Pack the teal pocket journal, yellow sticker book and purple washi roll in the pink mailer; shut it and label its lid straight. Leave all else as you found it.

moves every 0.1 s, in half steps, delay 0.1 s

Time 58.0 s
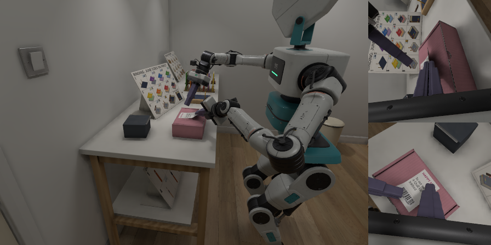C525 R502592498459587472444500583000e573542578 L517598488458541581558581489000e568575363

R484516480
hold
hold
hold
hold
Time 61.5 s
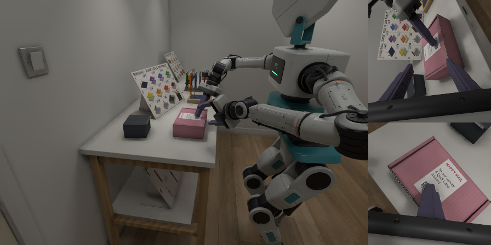C525 R516603490458586472445499583000e574547578 L523587457458542580558581488081e590548339

R502514500
R500500500
R493484502
R472478506
R448484510
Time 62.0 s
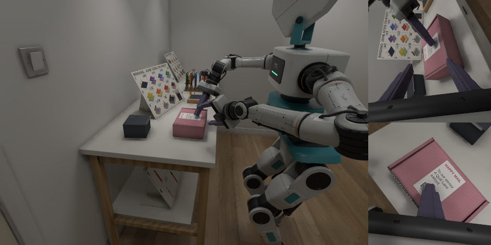C525 R515601490458586472444500583000e574547578 L523587457458542580558581488081e590548339

R435494513
R433498515
R445504514
R463512508
R481522504
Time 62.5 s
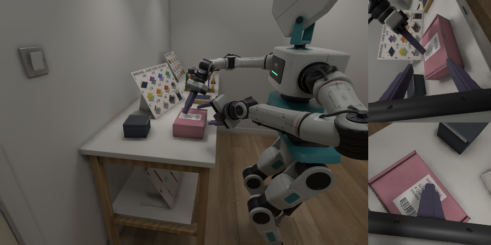C525 R499601493459587472444500583000e571546573 L523587457458542580558581488081e590548339

R496526501500500500500
R500516500
hold
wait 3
L498502501
hold
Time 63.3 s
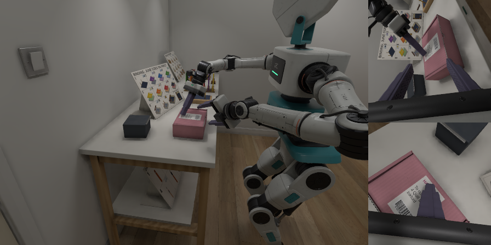C525 R497602493458586472444500583000e570548573 L523587457458542580558581488081e590548339

hold
hold
R505486503
R514456510500500498518
R544440529
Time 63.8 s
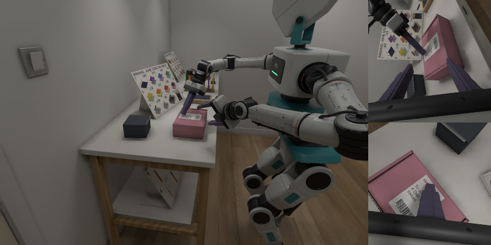C525 R498600494459587472444500583000e570547573 L523587458458542580558581488081e590548340

R580450552500500500536e550470566
R598462565
R605472569500500498540
R607476569500500498522
R607474569500500498521
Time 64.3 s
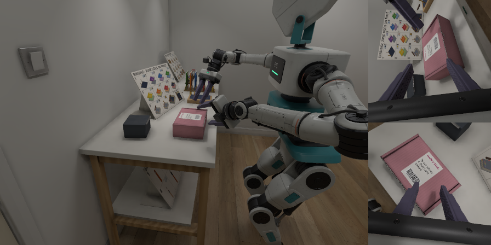C525 R521588510458586472444500583054e585541590 L523587458458542581558581488081e590547340

R605476569
R598478563500500498508
R580482550
R559486537
R530494520
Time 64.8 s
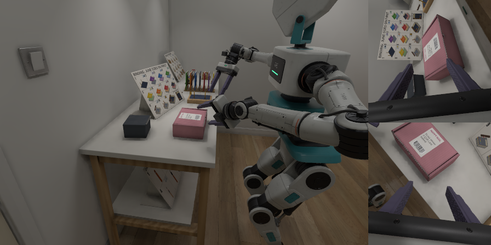C525 R546582526458586472445500583080e613539606 L523587458458542581558581488081e590547340

R509498506
L498500500
hold
hold
hold
